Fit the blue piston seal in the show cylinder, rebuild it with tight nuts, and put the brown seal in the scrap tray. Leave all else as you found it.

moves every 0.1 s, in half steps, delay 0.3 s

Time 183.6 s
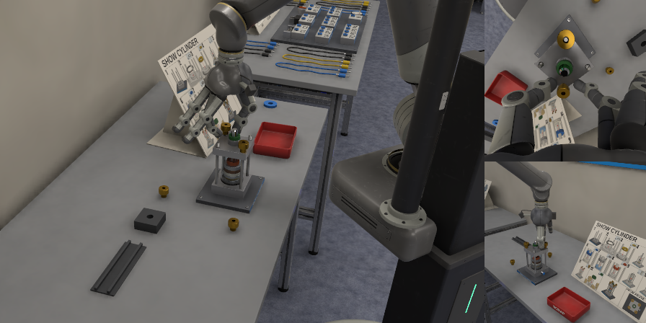C531 R498663561501600500413501451031t500472676i530623658m500526678r470622660e572541523

R476500521t500505499
R483500517
R519500524t500504499
R551498529t500501499e527490501
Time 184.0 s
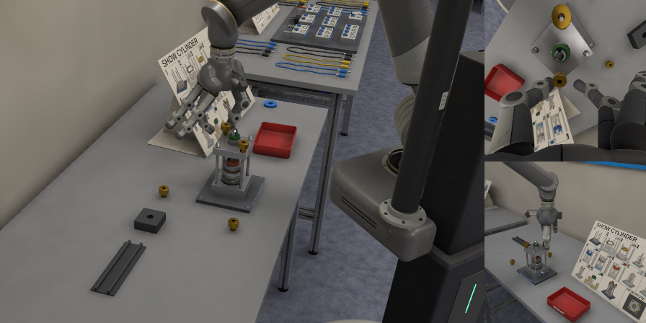C531 R493662566500600499413500451033t500470676i530623658m500526678r470622660e567543525

R545498511t500499500
R519500488
R507500475
R511500468
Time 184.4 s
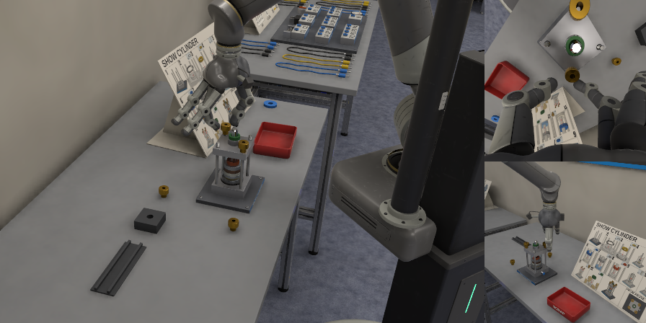C531 R500662571499600499413499451030t500473675i530623658m500526678r470622660e571542525

R516502467m500496499
R511502470499502497500m500492498
R497500484499508497500m500491498
R484498498500522500500m500492499
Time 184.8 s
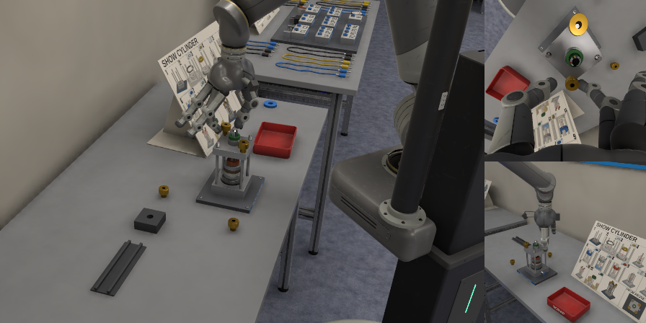C531 R501662565499600500413499451037t500472676i530623658m500532679r470622660e574541523

R481498510500556500500
R487498514500588500500
R492496512500598500500
R499498504500598500500m500501500e491502484
